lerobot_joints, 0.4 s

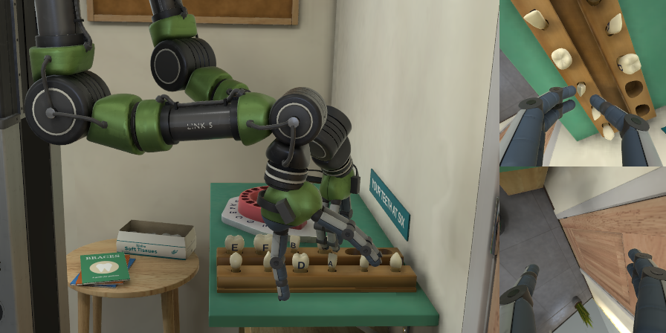R joints 6 -4 101 0 -107 0, 488 -264 169, 50 -5 -87, 86 -9 50, 126, tips 0 -75 146, 12 74 147, -12 74 147. L joints -30 13 68 -40 -86 -81, 505 56 97, 0 0 -100, 43 90 0, 20, tips 0 19 146, 12 -18 147, -12 -18 147. Torso joints 845. Base. Camera 473 -1195 581, -10 96 -27, 99 11 2
{"right_j1.pos": 6.1, "right_j2.pos": -3.7, "right_j3.pos": 101.3, "right_j4.pos": -0.1, "right_j5.pos": -107.5, "right_j6.pos": -0.4, "right_grip.pos": 100, "right_thumb_x.pos": 0.0, "right_thumb_y.pos": -74.9, "right_thumb_z.pos": 145.6, "right_index_x.pos": 11.5, "right_index_y.pos": 73.7, "right_index_z.pos": 146.7, "right_middle_x.pos": -11.5, "right_middle_y.pos": 73.7, "right_middle_z.pos": 146.7, "left_j1.pos": -30.1, "left_j2.pos": 13.1, "left_j3.pos": 68.1, "left_j4.pos": -39.9, "left_j5.pos": -86.3, "left_j6.pos": -80.8, "left_grip.pos": 16, "left_thumb_x.pos": 0.0, "left_thumb_y.pos": 19.3, "left_thumb_z.pos": 145.5, "left_index_x.pos": 11.5, "left_index_y.pos": -18.1, "left_index_z.pos": 146.7, "left_middle_x.pos": -11.5, "left_middle_y.pos": -17.8, "left_middle_z.pos": 146.8, "t1.pos": 845.0, "forward.pos": 0.0, "left.pos": 0.0, "turn_left.pos": 0.0}

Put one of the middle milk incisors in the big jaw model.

{"right_j1.pos": 6.1, "right_j2.pos": -3.7, "right_j3.pos": 101.3, "right_j4.pos": -0.1, "right_j5.pos": -107.5, "right_j6.pos": -0.4, "right_grip.pos": 100, "right_thumb_x.pos": 0.0, "right_thumb_y.pos": -74.8, "right_thumb_z.pos": 145.6, "right_index_x.pos": 11.5, "right_index_y.pos": 73.6, "right_index_z.pos": 146.8, "right_middle_x.pos": -11.5, "right_middle_y.pos": 73.6, "right_middle_z.pos": 146.8, "left_j1.pos": -30.1, "left_j2.pos": 13.9, "left_j3.pos": 64.1, "left_j4.pos": -40.1, "left_j5.pos": -83.7, "left_j6.pos": -78.9, "left_grip.pos": 16, "left_thumb_x.pos": 0.0, "left_thumb_y.pos": 19.1, "left_thumb_z.pos": 145.6, "left_index_x.pos": 11.5, "left_index_y.pos": -18.0, "left_index_z.pos": 146.9, "left_middle_x.pos": -11.5, "left_middle_y.pos": -18.1, "left_middle_z.pos": 147.0, "t1.pos": 845.0, "forward.pos": 0.1, "left.pos": -0.1, "turn_left.pos": 0.0}
